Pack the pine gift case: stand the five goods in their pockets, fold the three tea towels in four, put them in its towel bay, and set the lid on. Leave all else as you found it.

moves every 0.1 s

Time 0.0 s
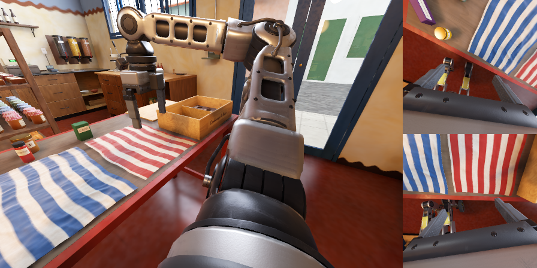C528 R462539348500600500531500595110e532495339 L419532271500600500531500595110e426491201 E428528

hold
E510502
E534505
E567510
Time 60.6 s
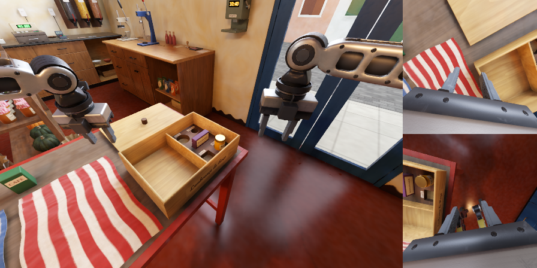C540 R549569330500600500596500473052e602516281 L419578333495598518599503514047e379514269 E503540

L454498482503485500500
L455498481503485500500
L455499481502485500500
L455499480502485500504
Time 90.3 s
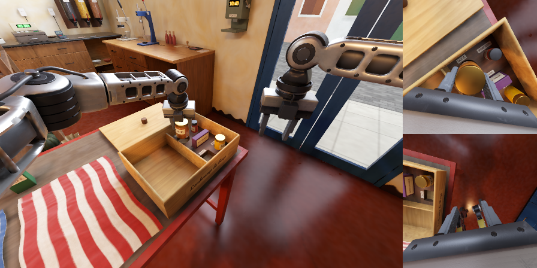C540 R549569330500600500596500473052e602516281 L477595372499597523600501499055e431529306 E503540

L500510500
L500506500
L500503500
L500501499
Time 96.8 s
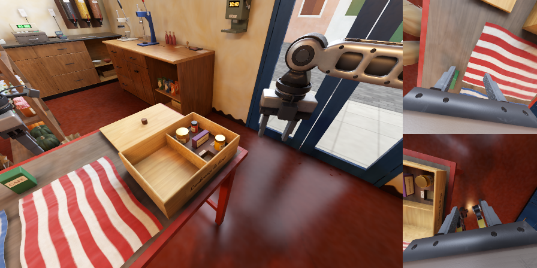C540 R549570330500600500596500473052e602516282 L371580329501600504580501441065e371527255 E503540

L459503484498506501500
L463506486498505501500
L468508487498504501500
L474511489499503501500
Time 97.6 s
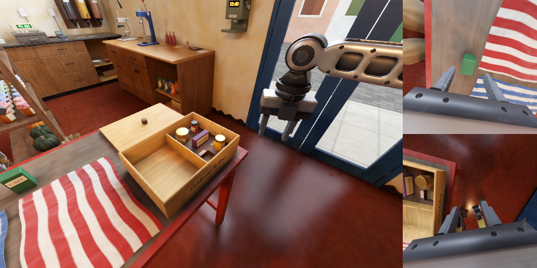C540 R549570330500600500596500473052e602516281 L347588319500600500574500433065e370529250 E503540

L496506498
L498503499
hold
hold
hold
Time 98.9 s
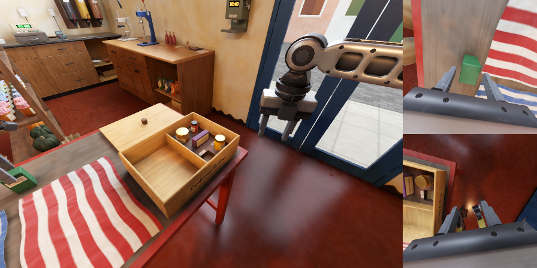C540 R549570330500600500596500473052e602516281 L346601318500600500574500433062e370531251 E503540

L500517500
L500514500
L500509500
L500505500
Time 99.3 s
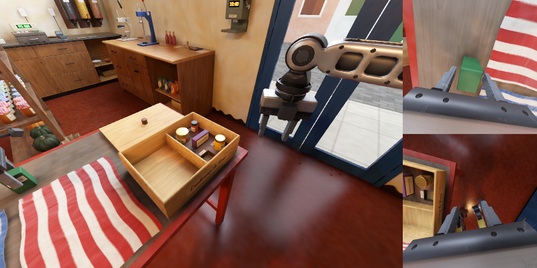C540 R549570330500600500596500473052e602516281 L346607318500600500574500433062e371533253 E503540

hold
L500501500
hold
L500500500
L500500500500500500497
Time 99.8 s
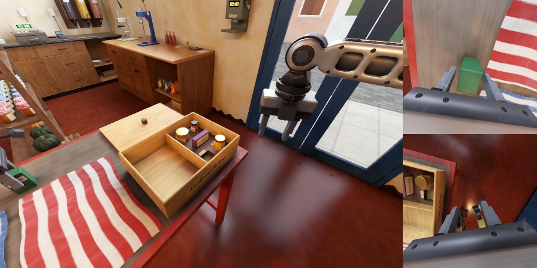C540 R549570330500600500596500473052e602516281 L346607318500600500574500433062e371533253 E503540

hold
hold
L500500500500500500497
hold
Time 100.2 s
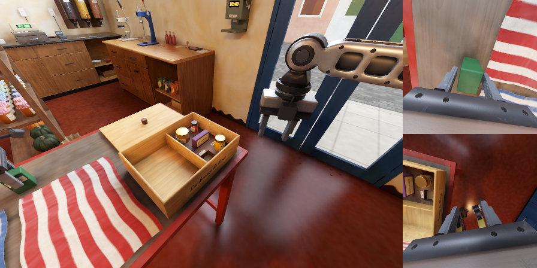C540 R549570330500600500596500473052e602516281 L346607318500600500574500433056e371533253 E503540

L500500500500500500497
hold
L500500500500500500497
hold
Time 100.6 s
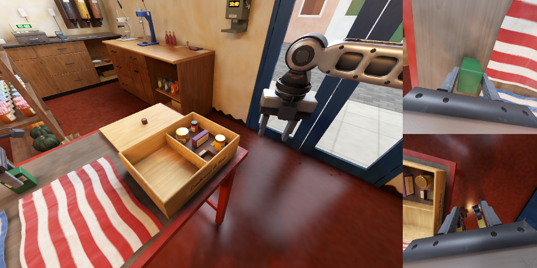C540 R549570330500600500596500473052e602516281 L346607318500600500574500433050e371533253 E503540

L500500500500500500497
hold
L500500500500500500497
hold
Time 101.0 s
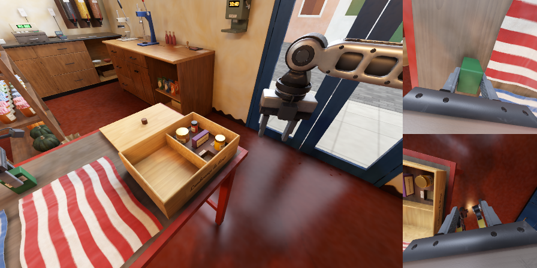C540 R549570330500600500596500473052e602516281 L346607318500600500574500433044e371533253 E503540

L500500500500500500497
hold
L500500500500500500497
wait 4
L500497500
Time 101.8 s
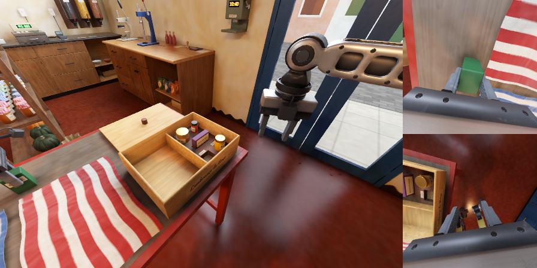C540 R549570330500600500596500473052e602516281 L346607318500600500574500433040e371533253 E503540

L501494500
L502489500
L502485501
L503481500
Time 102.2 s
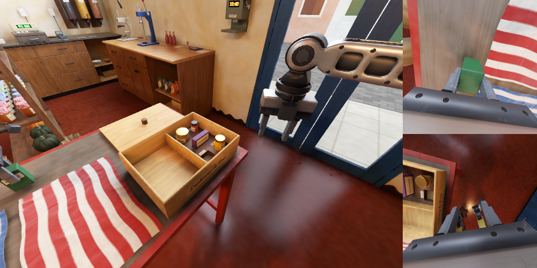C540 R549570330500600500596500473052e602516282 L346603318500600500574500433040e370532252 E503540

L504477500
L506473501
L509472502
L514474503
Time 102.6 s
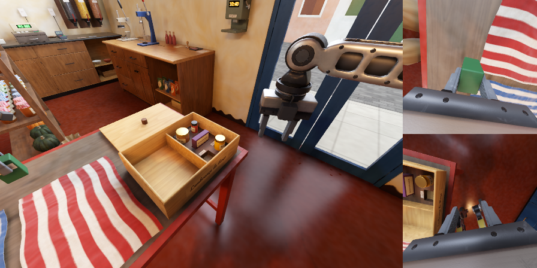C540 R549570330500600500596500473052e602516281 L350590318500600500574500433040e370530249 E503540

L520477505
L527480508
L532483511
Re500501500 L538487513e503493510
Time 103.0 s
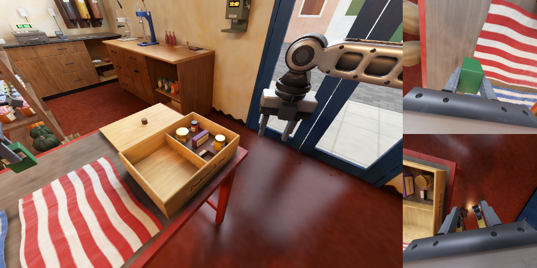C540 R549570330500600500596500473052e602516282 L360583322500600500574500433040e370529250 E503540

L542489514
L545489515
L546490515
L546491516
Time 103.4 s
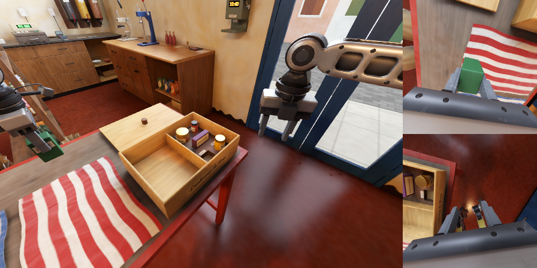C540 R549570330500600500596500473052e602517282 L382578329500600500574500433040e372526256 E503540

L546490516
L546491515e511491524
L546491514e512489523
L546492512
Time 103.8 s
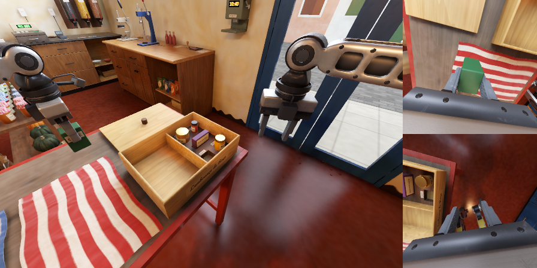C540 R549570330500600500596500473052e602517281 L402574335500600500574500433040e376523266 E503540

L547494511
L547496509
L548497508
L548499506e519493523
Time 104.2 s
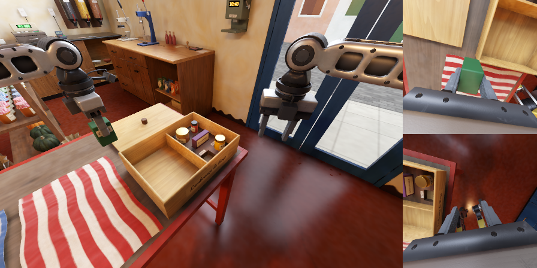C540 R549570330500600500596500473052e602517282 L423572339500600500574500433040e383521277 E503540

L549500505e521492523
L549500504
L549500504
L548500504
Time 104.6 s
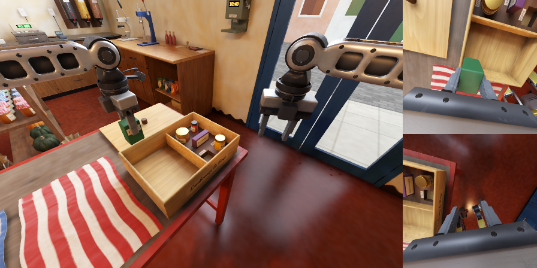C540 R549569330500600500596500473052e602517282 L445572341500600500574500433040e394518288 E503540

L548500504
L549500504e532495521
L549501504e535495520
L549500504e537497519
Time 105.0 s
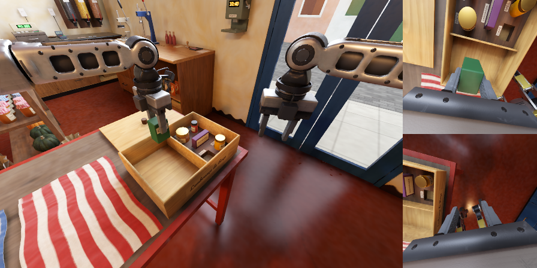C540 R549569330500600500596500473052e602516282 L466572343500600500574500433040e408516297 E503540

L549500504e538499517
L549500504e541498515
L548501504
L545503504
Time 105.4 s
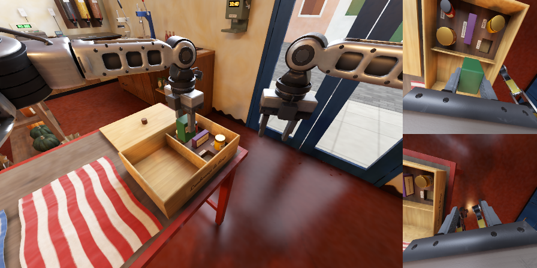C540 R549570330500600500596500473052e602517282 L487573345500600500574500433040e426516304 E503540

L541505503
L535509503
L528513502
L520516502
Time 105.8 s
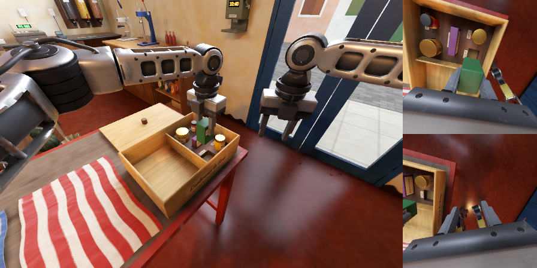C540 R549569330500600500596500473052e602517282 L502578346500600500574500433040e440519306 E503540

L513519501
L507521501e508507501
L502523500
L500522500
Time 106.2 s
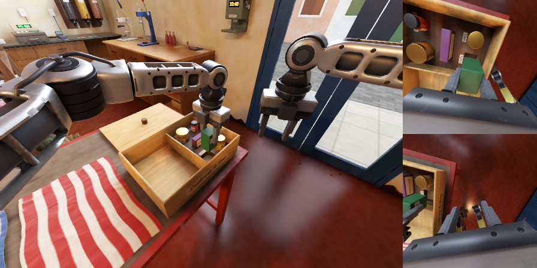C540 R549570330500600500596500473052e602517282 L504587346500600500574500433040e444523307 E503540

L499521500
L500518500
L500516500
L500513500
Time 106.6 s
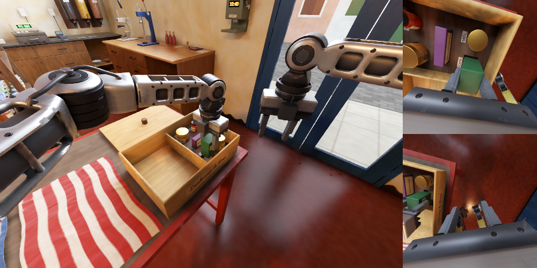C540 R549570330500600500596500473052e602517282 L504595346500600500574500433040e445528307 E503540

L500510500
L500507500
L500504500
L500502500
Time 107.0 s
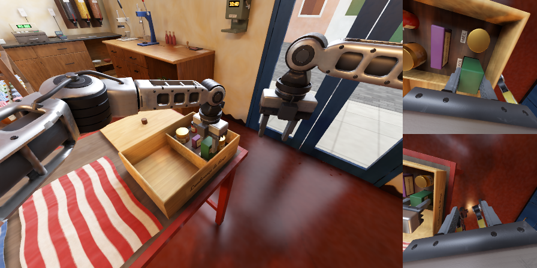C540 R549570330500600500596500473052e602517281 L504598346500600500574500433040e445530307 E503540

hold
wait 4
L499500500
hold
L499501499
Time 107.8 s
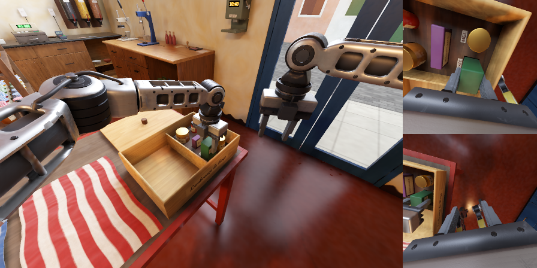C540 R549570330500600500596500473052e602517281 L504598346500600500574500433040e445530307 E503540

L499502499
L499503499
L499505499
L499507499
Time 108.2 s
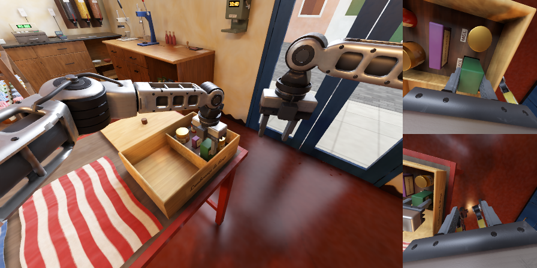C540 R549570330500600500596500473052e602517282 L504600346500600500574500433040e444531307 E503540

L500508500
L500508500
L500508500
L500507500
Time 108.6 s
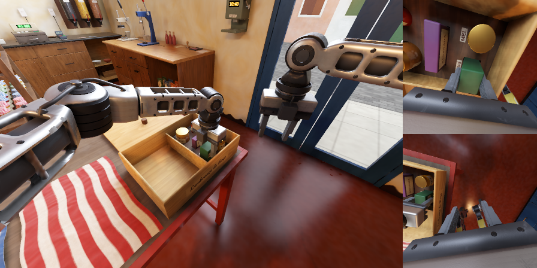C540 R549570330500600500596500473052e602517282 L504603346500600500574500433040e444533307 E503540

L500506500
L500504500
L500502500
L500501500
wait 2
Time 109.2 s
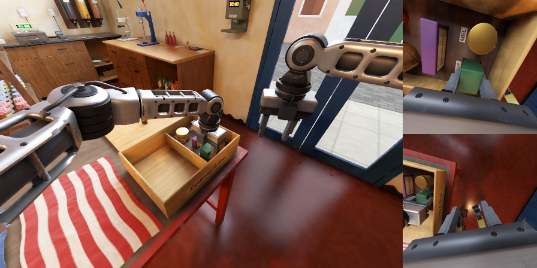C540 R549570330500600500596500473052e602517282 L504605346500600500574500433040e445534307 E503540

L500501500500500500509
hold
hold
hold
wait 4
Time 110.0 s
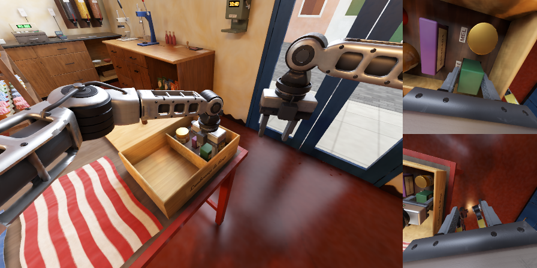C540 R549570330500600500596500473052e602517282 L504605346500600500574500433049e445534307 E503540

L500498500
L500496500
L500493500
L500490500
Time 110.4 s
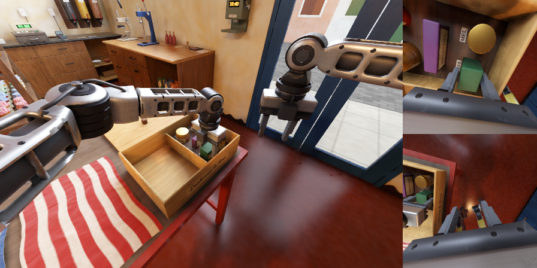C540 R549570330500600500596500473052e602517282 L504603346500600500574500433049e444534307 E503540

L500485500e499488501
L500481500
L500477500
L499474499500501500500
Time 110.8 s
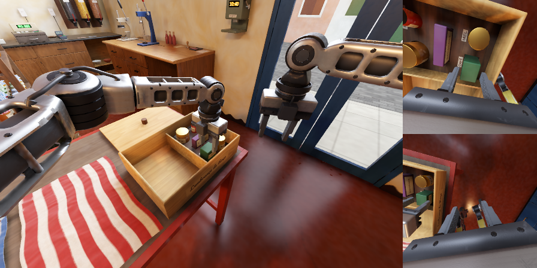C540 R549570330500600500596500473052e602517281 L504594346500600500574500433049e444528307 E503540

L495474498500502500500
L491475497500503500500
L486478496499504500500
L481480494499505500500
